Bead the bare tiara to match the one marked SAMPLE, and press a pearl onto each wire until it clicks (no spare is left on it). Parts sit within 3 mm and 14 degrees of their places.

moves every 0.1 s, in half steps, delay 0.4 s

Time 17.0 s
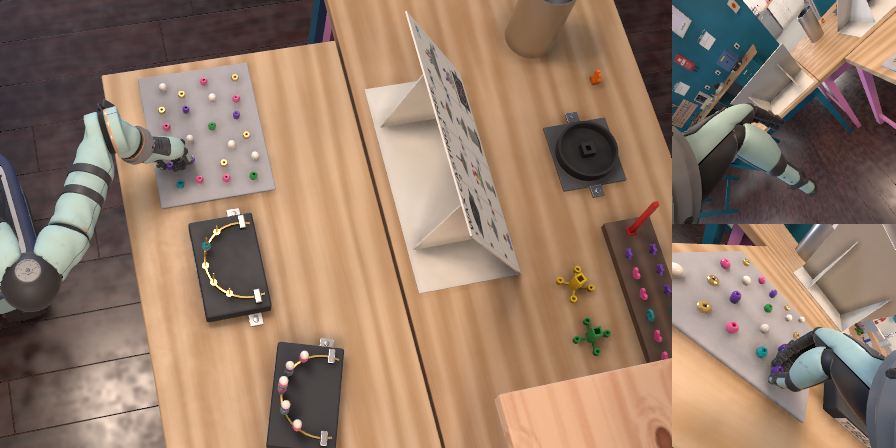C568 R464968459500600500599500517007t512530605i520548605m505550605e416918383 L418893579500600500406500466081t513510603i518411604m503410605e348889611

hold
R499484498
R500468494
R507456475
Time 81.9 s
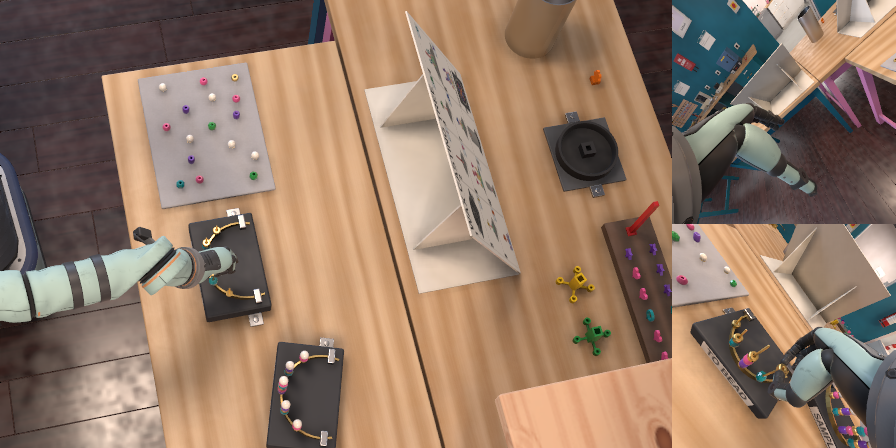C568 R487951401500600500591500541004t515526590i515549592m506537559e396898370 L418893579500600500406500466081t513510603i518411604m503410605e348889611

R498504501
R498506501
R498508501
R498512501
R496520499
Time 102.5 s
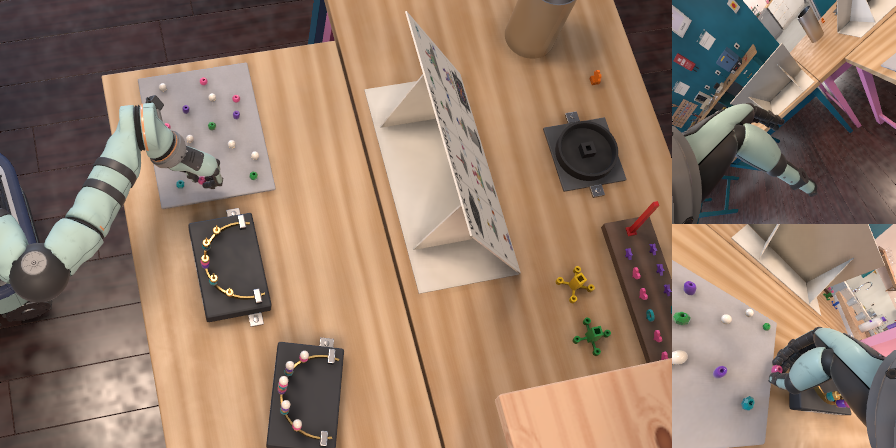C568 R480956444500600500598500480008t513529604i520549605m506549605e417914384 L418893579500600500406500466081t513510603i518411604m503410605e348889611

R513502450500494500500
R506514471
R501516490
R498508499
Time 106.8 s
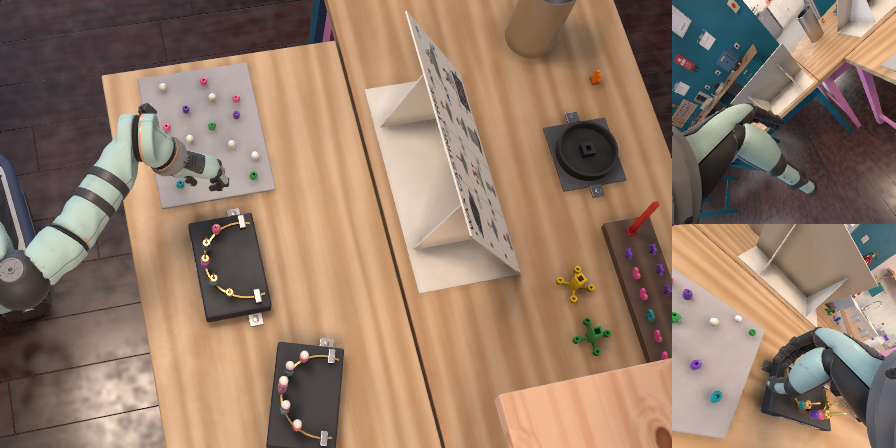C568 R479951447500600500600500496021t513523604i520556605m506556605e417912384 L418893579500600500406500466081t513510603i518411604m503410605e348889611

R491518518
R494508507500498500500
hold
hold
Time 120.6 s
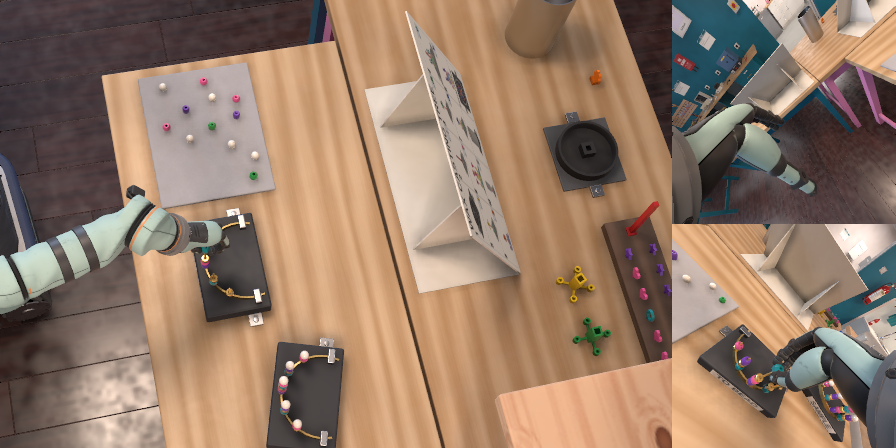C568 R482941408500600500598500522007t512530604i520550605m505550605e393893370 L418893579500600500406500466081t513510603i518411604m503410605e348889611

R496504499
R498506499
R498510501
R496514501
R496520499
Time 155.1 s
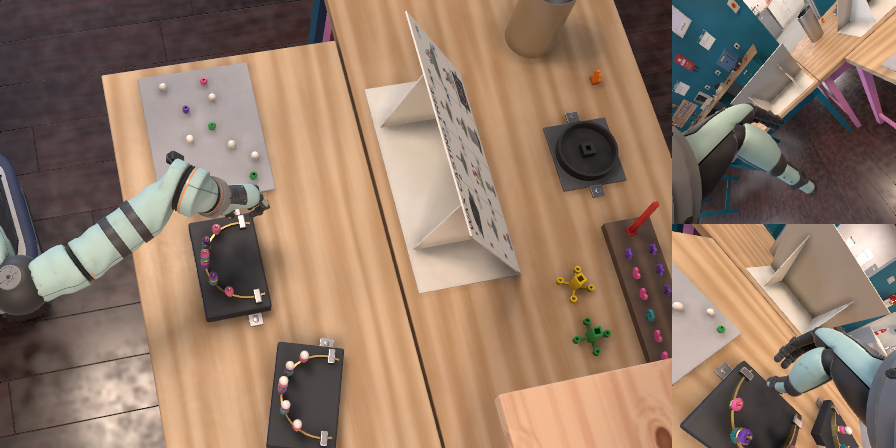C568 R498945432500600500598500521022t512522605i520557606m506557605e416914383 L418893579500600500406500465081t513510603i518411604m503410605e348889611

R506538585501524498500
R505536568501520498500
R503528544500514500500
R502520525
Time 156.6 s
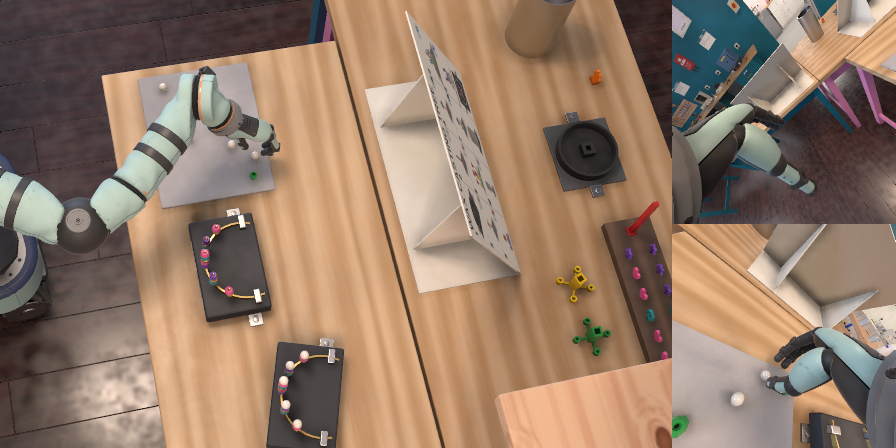C568 R502961466500600500599500487022t512522605i520557606m506557605e432925410 L418893579500600500406500466081t513510603i518411604m503410605e348889611

R498526499
R498524499
R498518499
R496510499
hold
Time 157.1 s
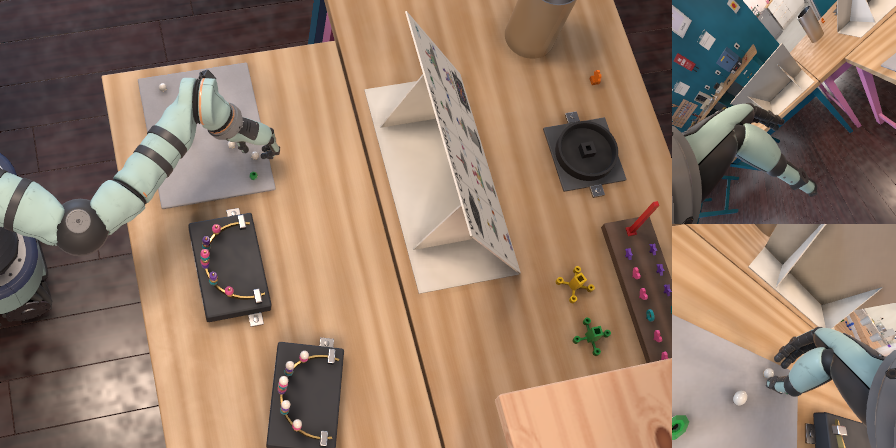C568 R502965466500600500599500487022t512522605i520557606m506557605e432926409 L418893579500600500406500466081t513510603i518411604m503410605e348889611

R498498499
Rt500505500i500496500m500497500
Rt500507500i500494500m500494500
hold
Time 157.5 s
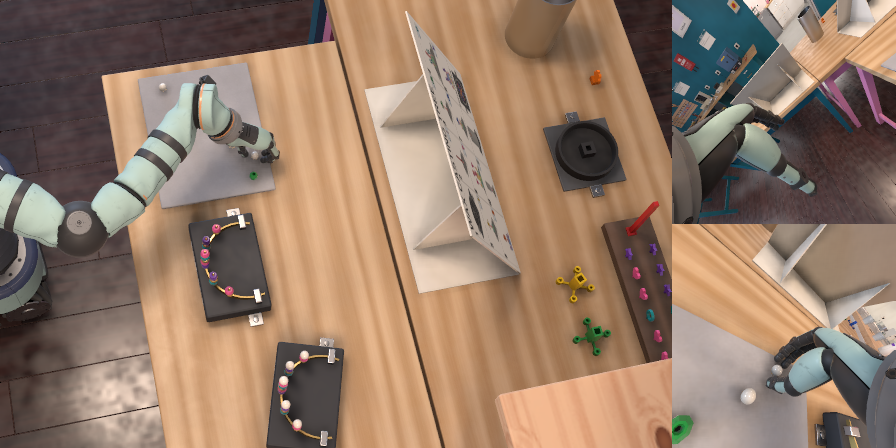C568 R502969466500600500599500487022t512523605i520557606m506557605e432927409 L418893579500600500406500466081t513510603i518411604m503410605e348889611

Rt500508500i500494500m500494500
Rt500507500i500494500m500494500
Rt500503499i500494500m500494500
Rt501507498i499498499m500498499
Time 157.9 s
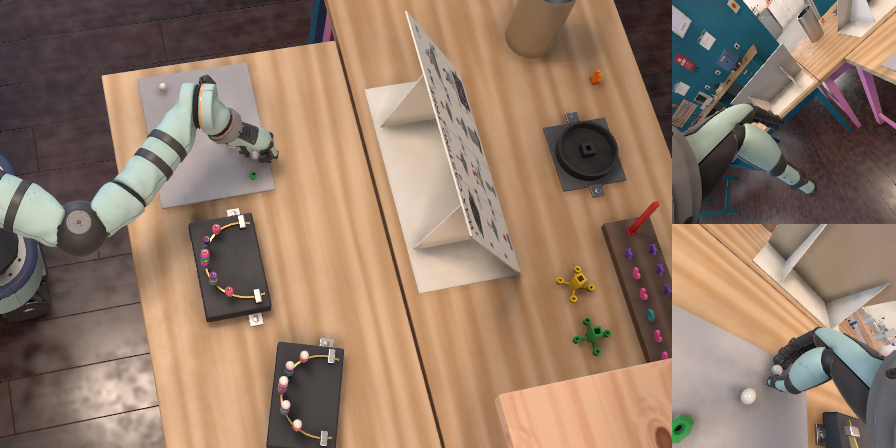C568 R502968466500600500599500487013t512527605i520552606m506552606e432927409 L418893579500600500406500466081t513510603i518411604m503410605e348889611

Rt501511496i498497498m499497497
Rt502515495i498496498m499496497
Rt502513495
Rt501512496
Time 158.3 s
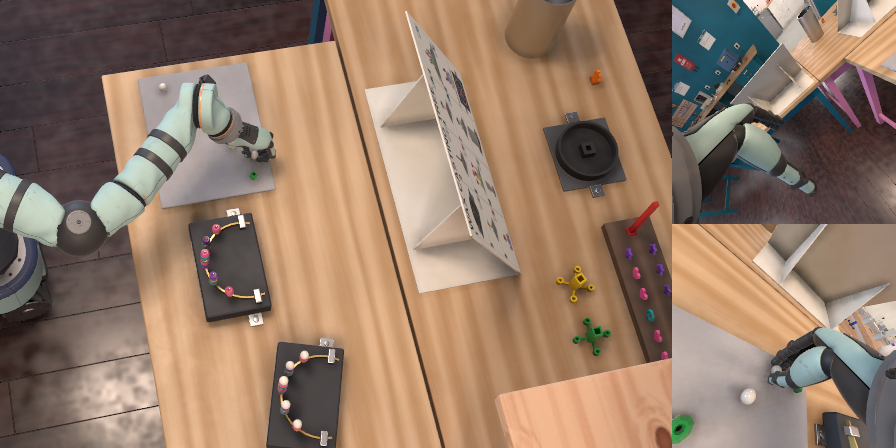C568 R502968466500600500599500487009t512528606i521548606m506549606e432927409 L418893579500600500406500466081t513510603i518411604m503410605e348889611

Rt501511497i499494498
hold
R498496499
R496486499
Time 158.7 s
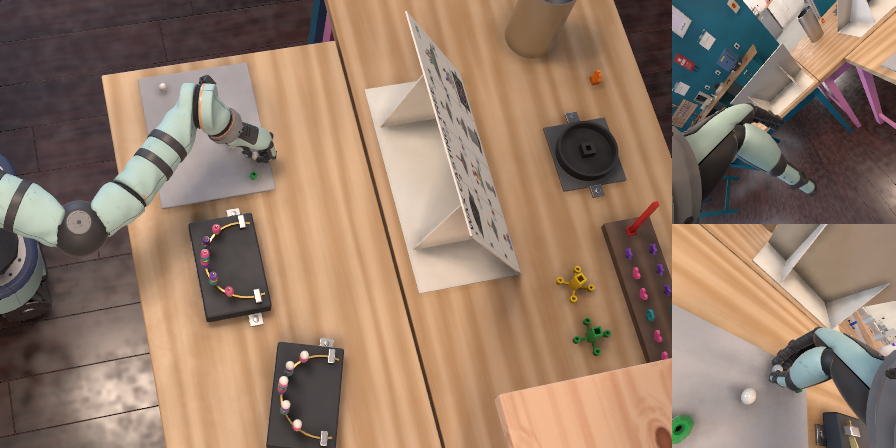C568 R502969466500600500599500487007t513530605i520550606m505550605e432927409 L418893579500600500406500466081t513510603i518411604m503410605e348889611

R495470495
R489456478
R482450458
R473450437
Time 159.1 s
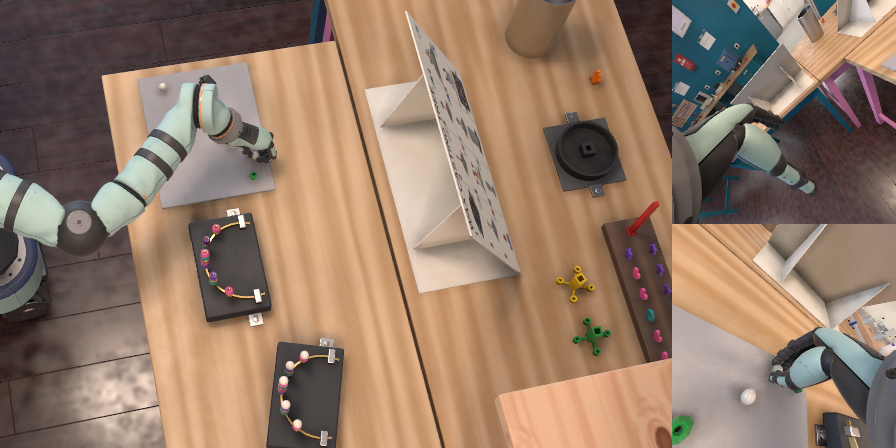C568 R502968466500600500599500487007t512530605i520549606m505550605e432927409 L418893579500600500406500466081t513510603i518411604m503410605e348889611

R469452423
R467458415
R466466412
R465470414
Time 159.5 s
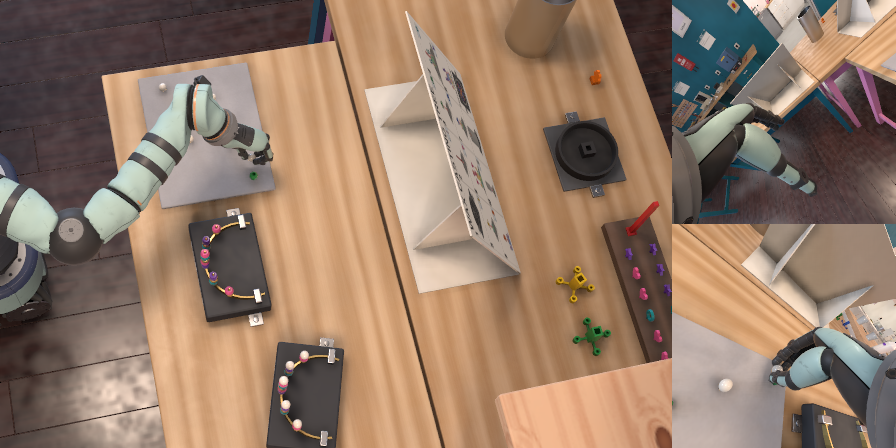C568 R499958457501600500599499487007t512530605i520549606m505550605e429922401 L418893579500600500406500466081t513510603i518411604m503410605e348889611

R465478416
R470488426
R476498442
R483508462
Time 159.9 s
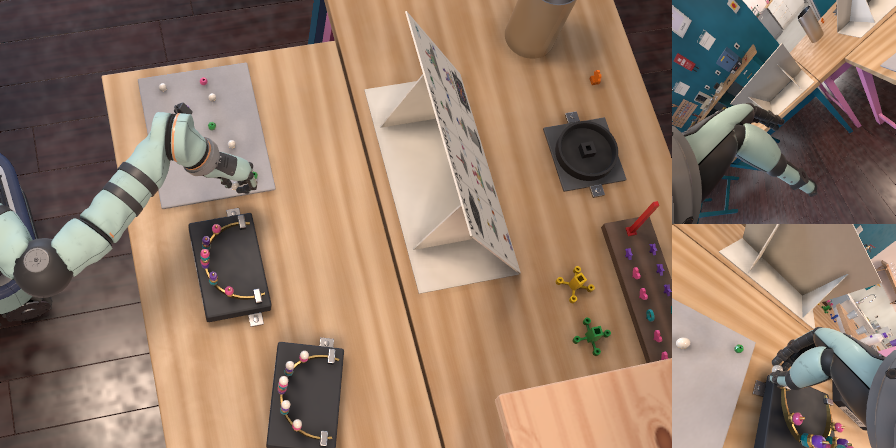C568 R492951438501600500599499487007t512530605i520549606m505550605e418914385 L418893579500600500406500466081t513510603i518411604m503410605e348889611

R491512481t500511496
hold
R498498499499500502500
hold
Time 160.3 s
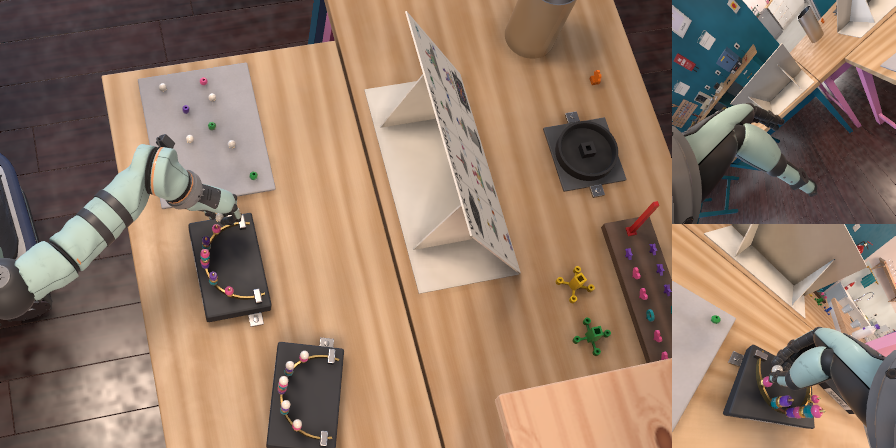C568 R487951425501600500599499487007t512530605i520549606m505550605e408908376 L418893579500600500406500466081t513510603i518411604m503410605e348889611

hold
R496498499
R496502501
R498506501
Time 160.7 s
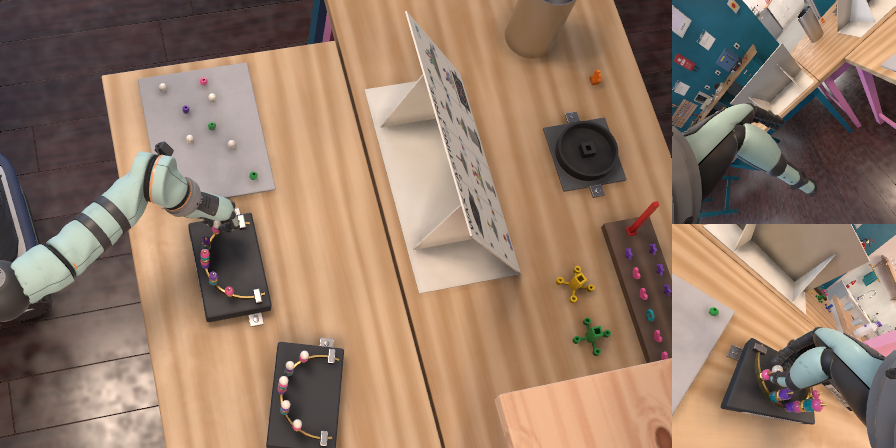C568 R486952424500600500599500487007t512530605i520549606m505550605e408908376 L418893579500600500406500466081t513510603i518411604m503410605e348889611

R498508501t501508497i499496498m500496498
R498504499t500503499i500499499m500499499
R498500499t500499500i500501500m500501500
Rt500499500i500501500m500502500
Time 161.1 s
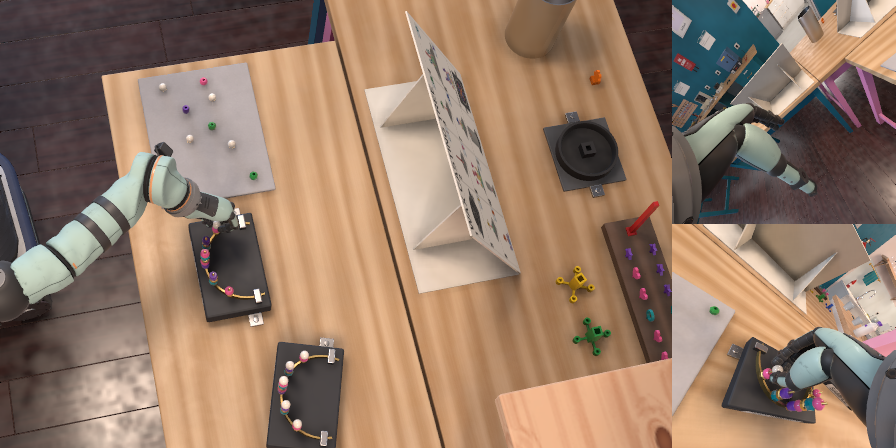C568 R486953424500600500599500487007t512530605i520549606m505550605e408908376 L418893579500600500406500466081t513510603i518411604m503410605e348889611

Rt500498500i500502500m500502500
Rt500498500i500503500m500503500
Rt500495500i500505500m500504500
Rt501497500i500503500m500502500
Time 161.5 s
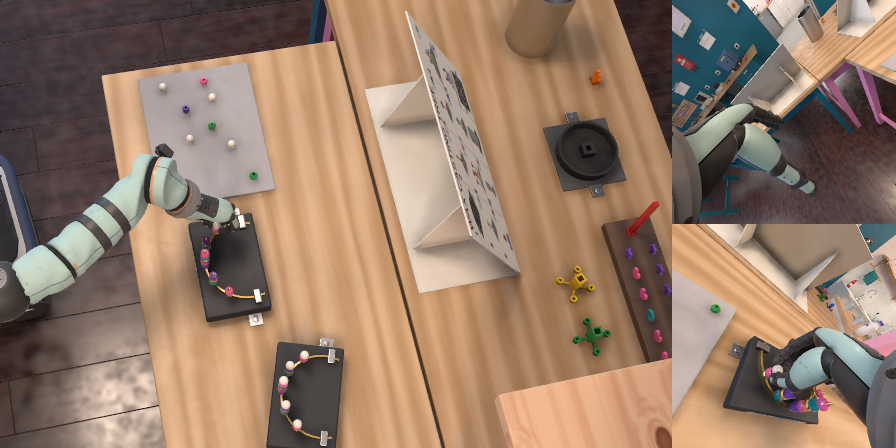C568 R486954424500600500599500487010t511528605i520550606m505551605e408909376 L418893579500600500406500466081t513510603i518411604m503410605e348889611

hold
hold
hold
hold
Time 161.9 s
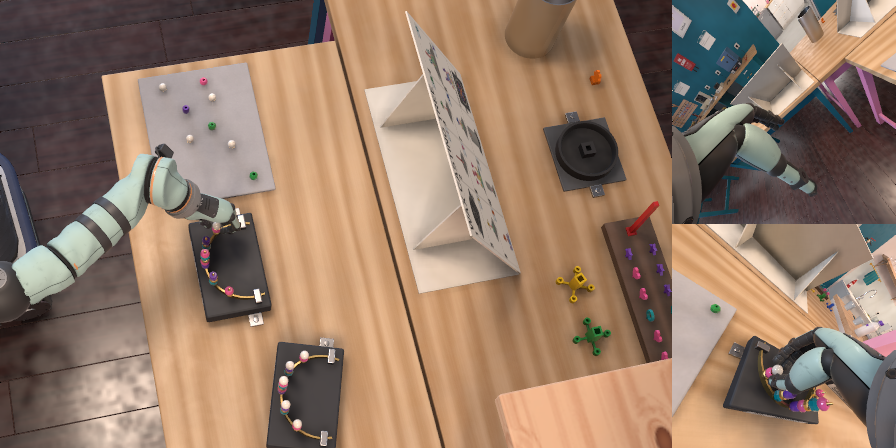C568 R486954424500600500599500487018t511525605i520554605m505555605e408909376 L418893579500600500406500466081t513510603i518411604m503410605e348889611

R498490499
R498484499
R498478499501500498500
R498478499
R496484499
hold
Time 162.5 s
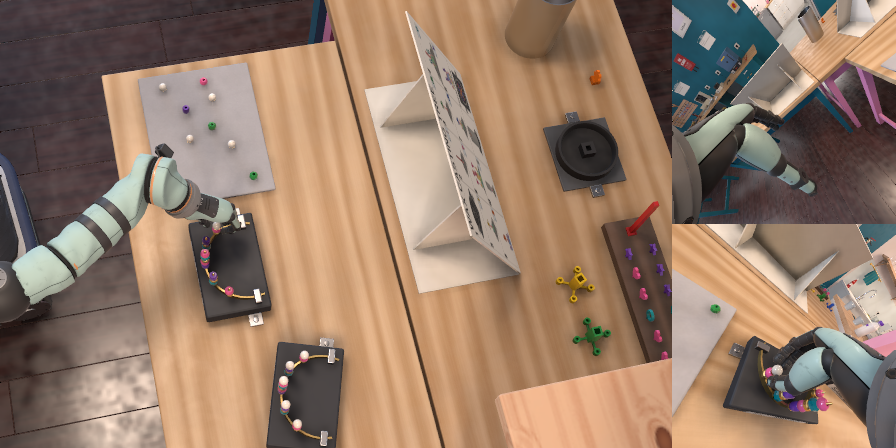C568 R486953424500600500599500487018t512524605i520555605m505555605e408908376 L418893579500600500406500466081t513510603i518411604m503410605e348889611

R498496501
Rt500505500i500497500m500497500
Rt500507500i500495500m500495500
Ri500494500m500495500
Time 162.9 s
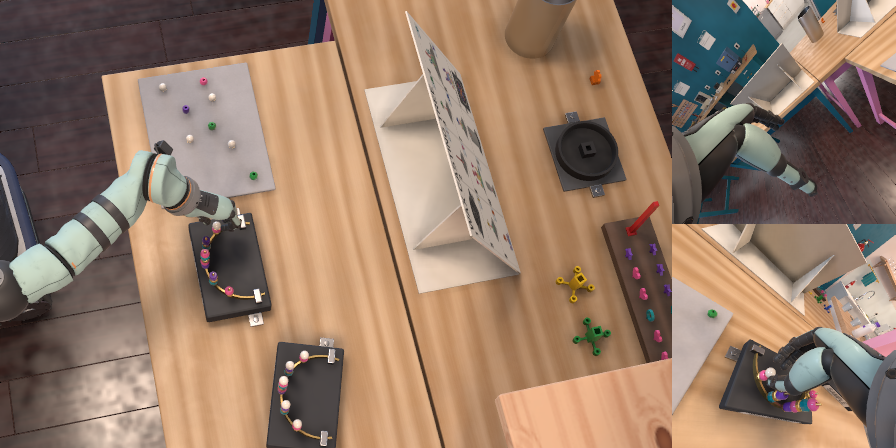C568 R486950424500600500599500487018t512524605i520555605m505555605e407907376 L418893579500600500406500466081t513510603i518411604m503410605e348889611

Rt500506500i499494500m500495500
Rt500506500i499494500m500495500
Rt500506500i500494500m500495500
Ri500494500m500495500
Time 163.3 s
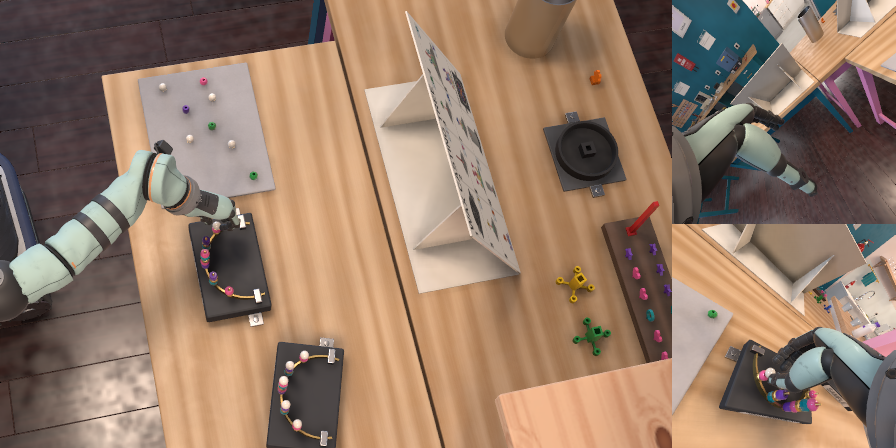C568 R486950424500600500599500487009t512530605i521551606m505551605e407907376 L418893579500600500406500466081t513510603i518411604m503410605e348889611

R498502499t500503499i500498499m500499499
R498506499t501508497i499496498m500497498
R498508501t502513495i498494498m500495497
R498508501t501507498i499496499m500497499
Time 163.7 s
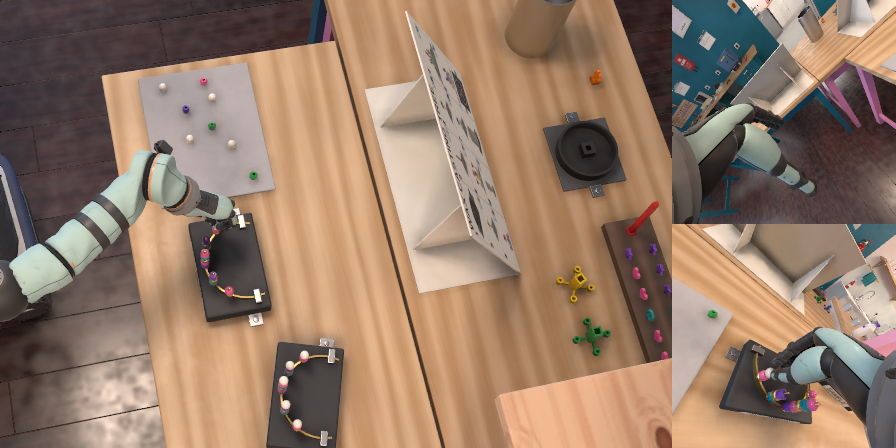C568 R486950424500600500599500487000t512535605i520544606m505545606e407907376 L418893579500600500406500466081t513510603i518411604m503410605e348889611

R498512499t501508497m500497499
R498516499t501509497i499495498m500497499
R500518500t501511496
R500520500t501511496i498494497m500497499
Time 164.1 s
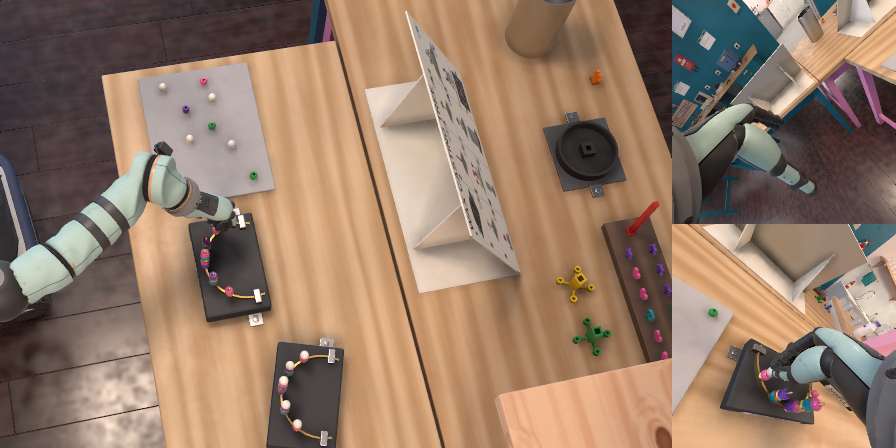C568 R486951424501600500599499487000t512538604i520543606m505543604e407908376 L418893579500600500406500466081t513510603i518411604m503410605e348889611

Rt501513495i498494497m500497499
hold
Rt502514495i497492497m499496499
Rt502515494i497491497m499495499
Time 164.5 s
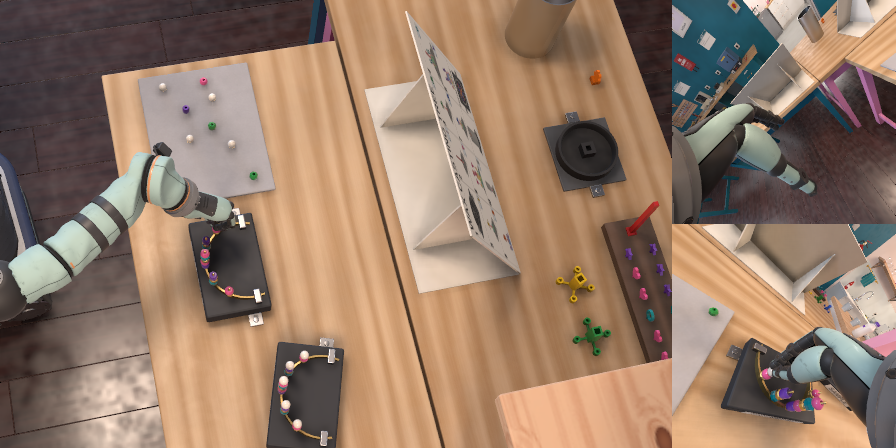C568 R486952424501600500599499487000t512538604i521543606m505542603e408908376 L418893579500600500406500466081t513510603i518411604m503410605e348889611

Rt502516493m499495498
R501504498t502511496i498493497m500497499
R502490501t501508497i499495498m500499500
R503476513t501502499i499499499m501503500
R501470533500498500500t501492500i500508500m501509501
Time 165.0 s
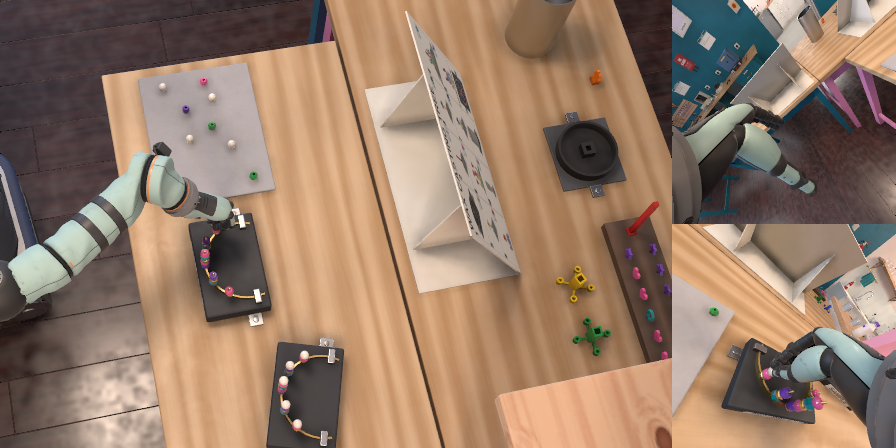C568 R486952424501600500599499487000t512539604i520544606m505541603e408908376 L418893579500600500406500466081t513510603i518411604m503410605e348889611

R502480563500494500500t500484500i501512500m501513500
R504496586500492500500t500484500i500512500m500511501
R507512597500490500500
R510522602500490500500t500495500
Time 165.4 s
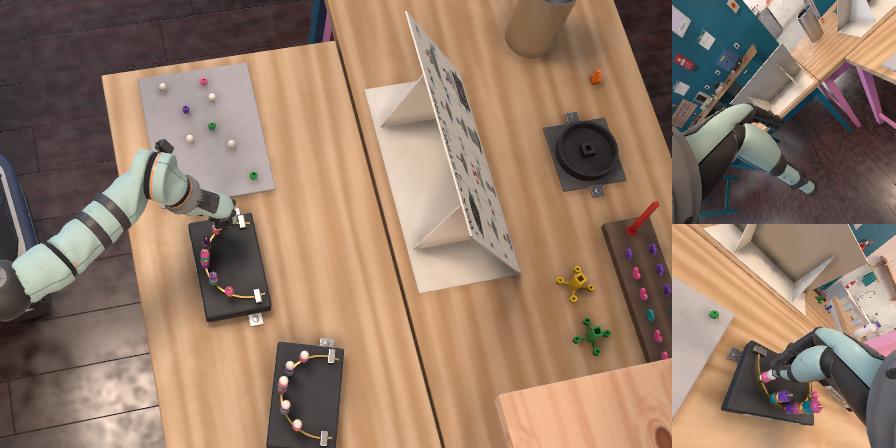C568 R487949427500600500599500488000t513538604i520544605m505544604e410909378 L419893579500600500406500465081t513510603i518411604m503410605e348889611

R508528602500490500500m500501500
R508530595501490498500
R505530582501492498500
R503528567501494498500
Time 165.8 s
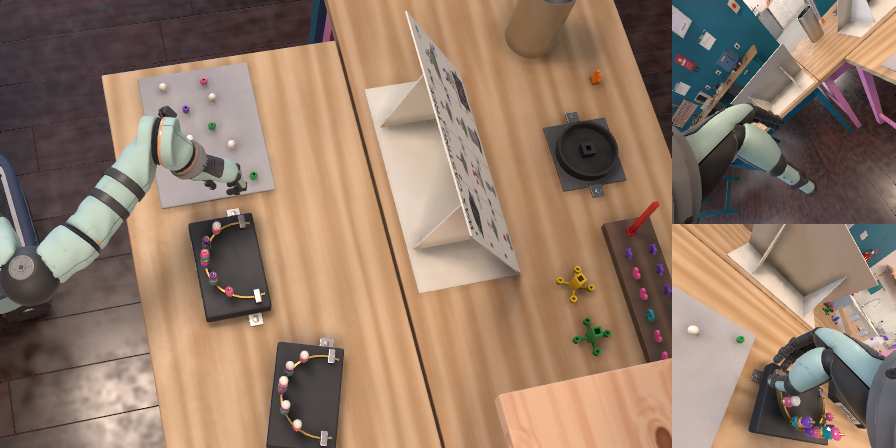C568 R489950446499600500600501494020t513523604i520556605m505556605e422916389 L418893579500600500406500465081t513510603i518411604m503410605e348889611

R503524544501496498500
R500520525
R497510510
hold
